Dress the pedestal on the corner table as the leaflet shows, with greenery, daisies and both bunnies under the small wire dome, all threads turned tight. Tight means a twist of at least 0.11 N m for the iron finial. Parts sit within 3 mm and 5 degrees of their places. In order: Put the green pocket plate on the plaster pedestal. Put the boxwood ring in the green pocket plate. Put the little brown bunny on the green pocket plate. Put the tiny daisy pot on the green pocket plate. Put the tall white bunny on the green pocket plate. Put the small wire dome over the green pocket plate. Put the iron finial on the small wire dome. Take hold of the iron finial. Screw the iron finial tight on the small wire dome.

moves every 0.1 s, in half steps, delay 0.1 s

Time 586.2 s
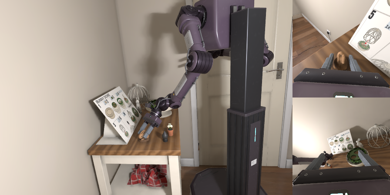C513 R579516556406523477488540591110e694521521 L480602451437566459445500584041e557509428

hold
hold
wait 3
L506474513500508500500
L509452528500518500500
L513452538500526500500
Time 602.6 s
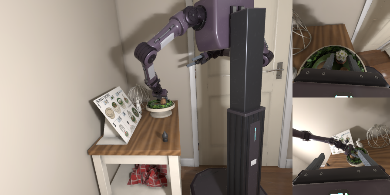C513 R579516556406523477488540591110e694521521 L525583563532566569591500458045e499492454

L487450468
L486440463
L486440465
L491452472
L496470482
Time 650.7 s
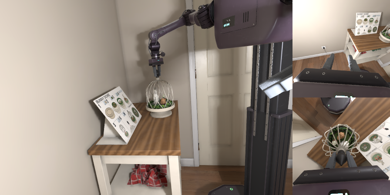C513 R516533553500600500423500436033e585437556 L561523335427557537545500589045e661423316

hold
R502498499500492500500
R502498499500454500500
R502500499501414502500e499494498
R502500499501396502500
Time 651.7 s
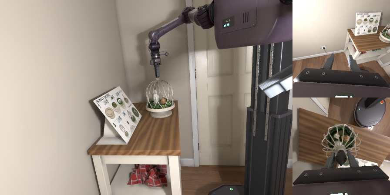C513 R516533553500600500530500405039e584432555 L561523335427557537545500589045e661423316

R504500499500392500500
R504498499501392502500
R502498499501392502500
R503498501500392500500e494488496
R503498501500394500500
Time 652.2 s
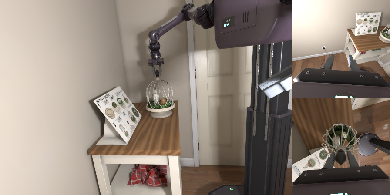C513 R517533553500600500598500479039e582428553 L561523335427557537545500589045e661423316

R500498500501394502500
R503500501501392502500
R502498499500392500500
R504498499500392500500
R502498499501392502500
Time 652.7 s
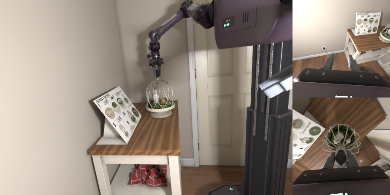C513 R516533553500600500568500573039e580423551 L561523335427557537545500589045e661423316

R502498499501392502500e493484492
R504498499500392500500
R503498501500392500500
R503500501500392500500
R502500499500394500500
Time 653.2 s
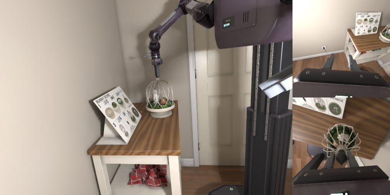C513 R516533553500600500470500595039e577417548 L561523335427557537545501589045e661423316

R502498499501398502461
R502498499501420502500
R504498499500448500500
R502498499500474500500
R504498501
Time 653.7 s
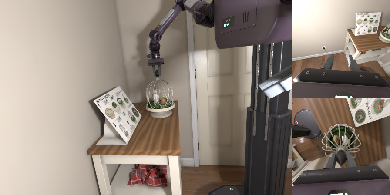C513 R516533553499600500410499543031e573412544 L561523335427557537545500589045e661423316

hold
hold
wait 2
R504498501500546500500e510516511
R504498501500592500500
R504498499500608500500
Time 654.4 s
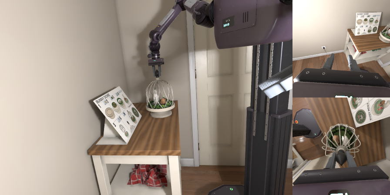C513 R516533553500600500415500553031e574413545 L561523335427557537545500589045e661423316

R504498499500608500500
R504498499498606501500
R504498499498608501500
R504498499500608500500
R504498499500608500500
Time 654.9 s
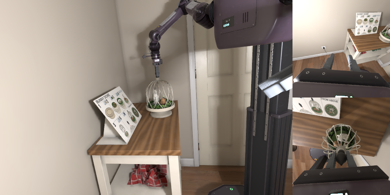C513 R516533553500600500503500600031e578419549 L561523335427557537545500589045e661423316

R504498499498608501500
R504498499498608501500e511526513
R504498499500608500500
R504498499500608500500
R504498499500608500500
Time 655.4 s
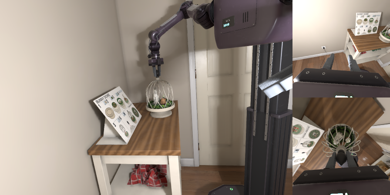C513 R516533553500600500588500548031e581425552 L561523335427557537545500589045e661423316

R504498499500608500500
R504498499500608500500
R504498499500608500500
R504498499501608502500e509522508
R504498499501608502500
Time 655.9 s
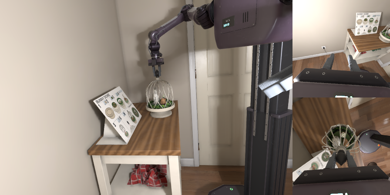C513 R516533553500600500586500448031e582429554 L561523335427557537545500589045e661423316

R504498499500608500500
R504498499500608500500
R504498499500608500500
R504498499500608500500
R504498499500608500500e508520506
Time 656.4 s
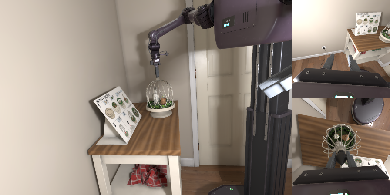C513 R516533553500600500498500400031e584434555 L561523335427557537545500589045e661423316

R504498499500602500500
R504498499500578500500
R504498499500552500510
R504498499500528500508
hold
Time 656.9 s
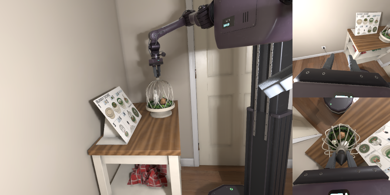C513 R516533553500600500426500433031e585438556 L561523335427557537545500589045e661423316

hold
R502498499501492502500
R502498499501452502500
R502500499500412500500
R502500499500396500500
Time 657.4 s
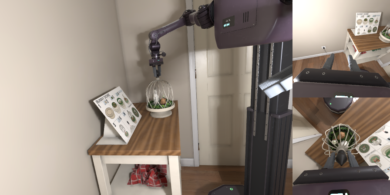C513 R517533553500600500434500425039e585437556 L561523335427557537545500589045e661423316

R501498502500392500500e495490497
R503498501500392500500
R502498499500392500500
R502498499501392502500
R502498499501392502500
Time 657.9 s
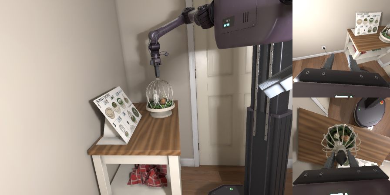C513 R516533553500600500531500405039e584433555 L561523335427557537545500589045e661423316

R504498499502394499500e495490497
R504498499502392499500
R502500499500392500500
R503500501500392500500
R503498501500392500500
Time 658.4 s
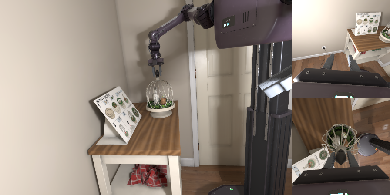C513 R516533553500600500598500478039e582429553 L561523335427557537545500589045e661423316

R502498499500392500500
R504498501501392502500
R503498501501394502500e496486493
R502498499500392500500
R502498499500392500500
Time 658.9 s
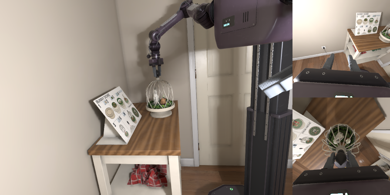C513 R516533553500600501568500573039e580423551 L561523335427557537545500589045e661423316

R502498499500392500500
R502500499500392500500
R502498499500392500500
R504498501500392500500
R504498499500394500500e490484489
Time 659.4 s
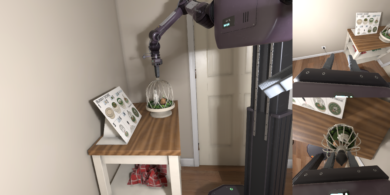C513 R516533553500600500470500595039e576417548 L561523335427557537545500589045e661423316

R502498499500398500461
R503498501500420500500
R503500501498448501500
R502500499498474501500
hold
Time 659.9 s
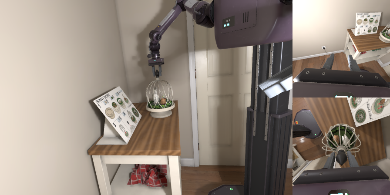C513 R516533553500600500410500543039e573413545 L561523335427557537545500589045e661423316

hold
hold
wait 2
R504498499500546500500
R504498499500592500500
R504498499500606500500
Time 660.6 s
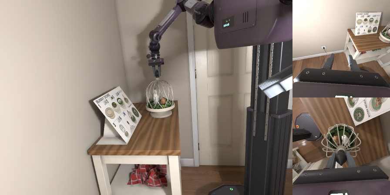C513 R516533553500600500421500562031e574414545 L561523335427557537545500589045e661423316

R504498499500608500500
R504498499500608500500
R504498499500608500500
R504498499500608500500
R504498499500608500500e513526515
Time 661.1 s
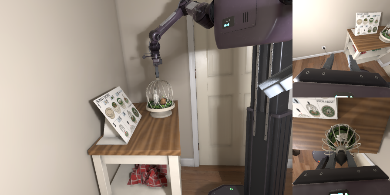C513 R516533553500600500513500599031e578419549 L561523335427557537545500589045e661423316

R504498499500608500500
R504498499500608500500
R504498499500608500500
R504498499500608500500
R504498499500608500500
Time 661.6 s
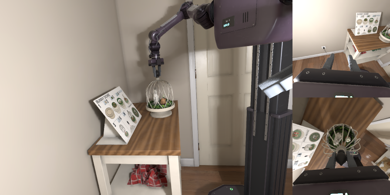C513 R516533553500600500592500538031e581425552 L561523335427557537545500589045e661423316

R504498499500608500500
R504498499500608500500
R504498499500606500500e507524508
R504498499500606500500
R504498499500608500500
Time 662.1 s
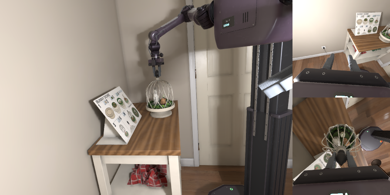C513 R516533553500600500580500440031e583430554 L561523335427557537545500589045e661423316

R504498499500608500500
R504498499500608500500
R504498499500608500500
R504498499500608500500
R504498499500608500500e506520506
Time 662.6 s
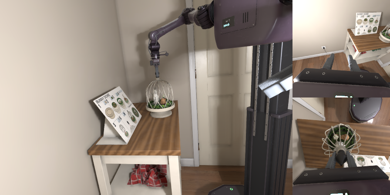C513 R516533553501600500488500401031e584434555 L561523335427557537545500589045e661423316

R504498499501604502500
R504498499501580502500
R504498499500552500510
R504498499498526501508
hold
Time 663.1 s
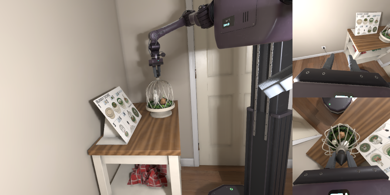C513 R516534553500600500424500435031e585438556 L561523335427557537545500589045e661423316

R504498499500500500500
hold
hold
R502498499500492500500
R502498499500454500500
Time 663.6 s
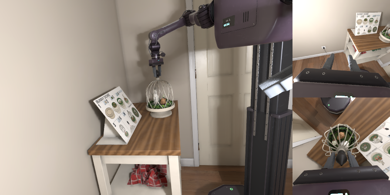C513 R517533553500600500424500435039e585438556 L561523335427557537545500589045e661423316

R502500499500414500500
R503500501500396500500
R503498501501392502500e497490497
R502498499501392502500
R502498499500392500500
